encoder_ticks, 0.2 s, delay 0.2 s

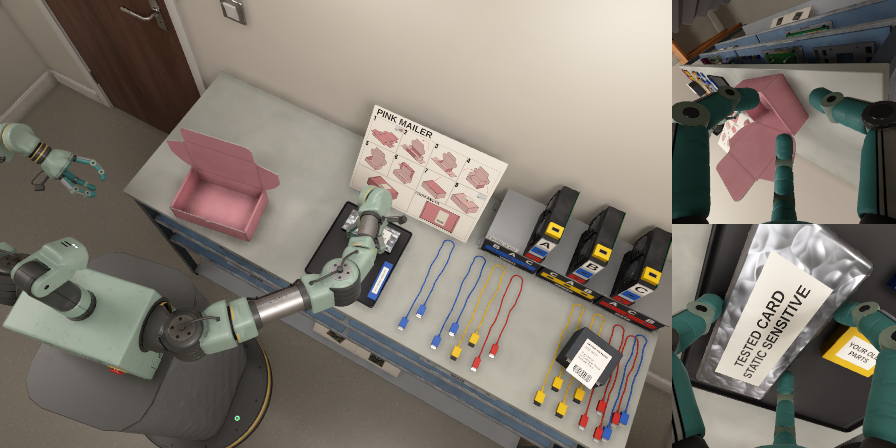R joints 85 56 -103 60 -109 88 -10, 541 -516 24, 0 0 -100, -98 21 0, 97, tips 0 -63 147, 46 28 147, -45 28 147. L joints 49 76 -47 106 -83 92 82, 393 303 159, -4 -71 -70, 4 70 -71, 50, tips 0 33 147, 28 -16 146, -28 -16 146. Torso joints 397. Base. Camera -84 -607 1492, 39 13 -91, 30 -95 0
3017,2683,877,2728,805,3047,1929,97,0,-63,147,46,28,147,-45,28,147,2603,2916,1513,3255,1102,3098,2983,50,0,33,147,28,-16,146,-28,-16,146,397,0,0,2048

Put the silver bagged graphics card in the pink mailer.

3050,2693,869,2747,794,3078,1924,77,0,-48,146,37,18,146,-34,16,146,2602,2917,1513,3256,1102,3097,2983,50,0,33,147,29,-17,146,-29,-16,146,397,0,0,2048
